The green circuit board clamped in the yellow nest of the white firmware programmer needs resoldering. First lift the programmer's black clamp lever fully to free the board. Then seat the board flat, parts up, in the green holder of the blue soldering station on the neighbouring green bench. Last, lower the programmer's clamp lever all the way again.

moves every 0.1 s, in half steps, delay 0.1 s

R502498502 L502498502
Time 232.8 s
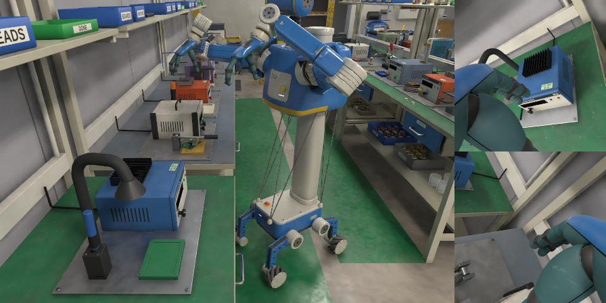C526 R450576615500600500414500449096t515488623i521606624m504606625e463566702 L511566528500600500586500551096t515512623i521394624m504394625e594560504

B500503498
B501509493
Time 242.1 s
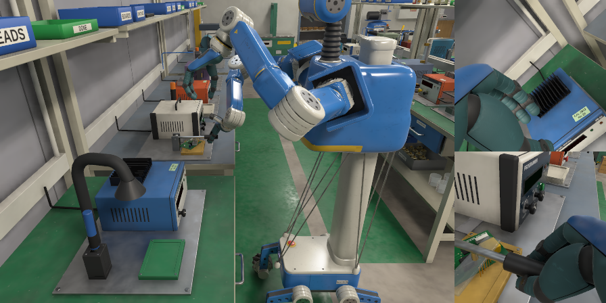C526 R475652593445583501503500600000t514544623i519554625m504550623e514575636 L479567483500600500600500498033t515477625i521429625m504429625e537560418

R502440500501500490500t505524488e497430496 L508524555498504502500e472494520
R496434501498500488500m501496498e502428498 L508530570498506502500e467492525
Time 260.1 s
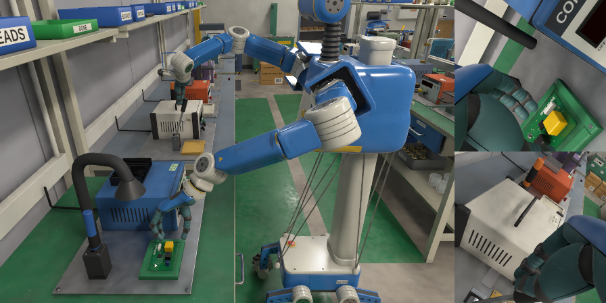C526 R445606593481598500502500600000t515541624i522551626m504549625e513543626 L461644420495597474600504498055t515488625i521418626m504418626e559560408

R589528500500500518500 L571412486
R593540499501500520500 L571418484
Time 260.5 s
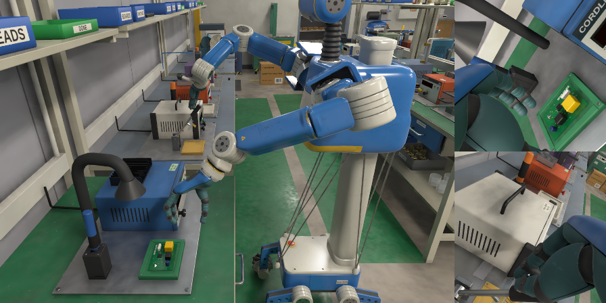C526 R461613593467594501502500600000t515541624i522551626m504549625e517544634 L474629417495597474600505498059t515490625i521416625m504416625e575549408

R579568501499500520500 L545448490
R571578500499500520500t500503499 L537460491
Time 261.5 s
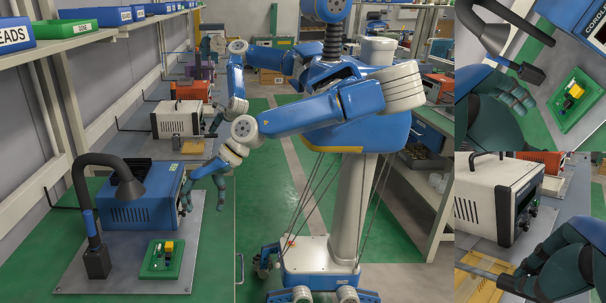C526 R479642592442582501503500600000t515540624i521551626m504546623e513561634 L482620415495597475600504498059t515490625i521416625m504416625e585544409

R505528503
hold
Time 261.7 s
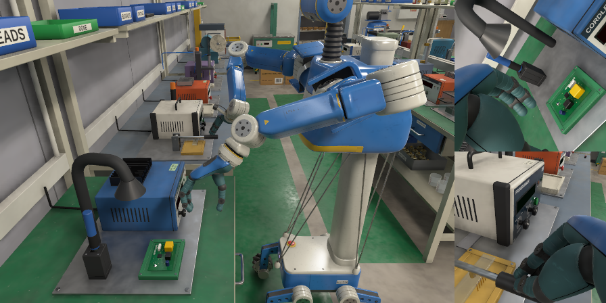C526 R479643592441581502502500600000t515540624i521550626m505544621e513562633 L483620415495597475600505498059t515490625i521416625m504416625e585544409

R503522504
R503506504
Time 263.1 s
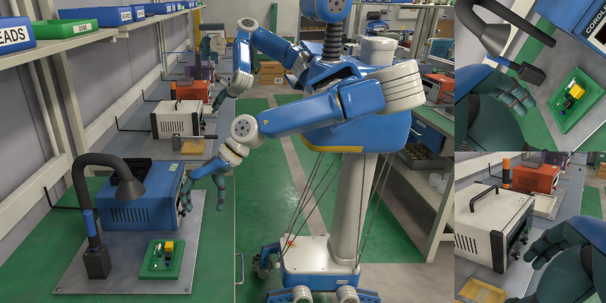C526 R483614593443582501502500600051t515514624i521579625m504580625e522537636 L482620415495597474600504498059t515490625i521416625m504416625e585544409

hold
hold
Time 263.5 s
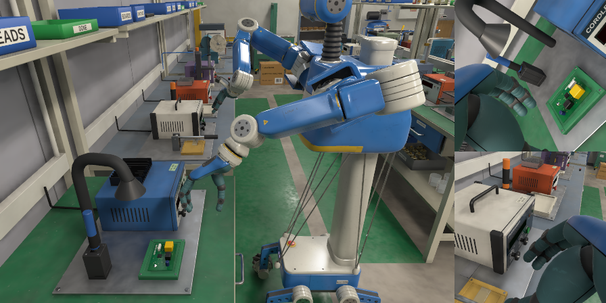C526 R483614592443582501502500600051t515514624i521579625m504580625e522537636 L482620415495597475600504498059t515490625i521416625m504416625e585544409

hold
hold
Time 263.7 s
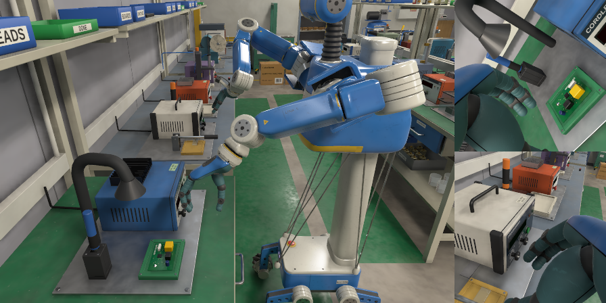C526 R483614593443582501502500600051t515514624i521579625m504580625e522537636 L482620415495597475600504498059t515490625i521416625m504416625e585544409

hold
hold
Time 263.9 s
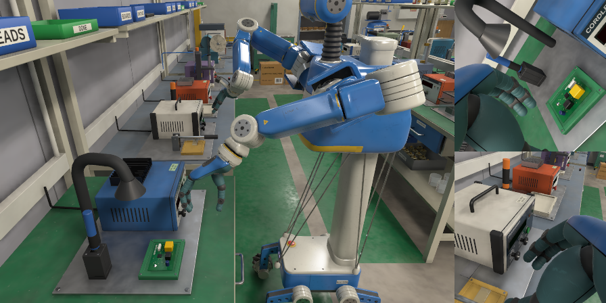C526 R483614592443582501502500600051t515514624i521579625m504580625e522537636 L482620415495597475600504498059t515490625i521416625m504416625e585544409

done
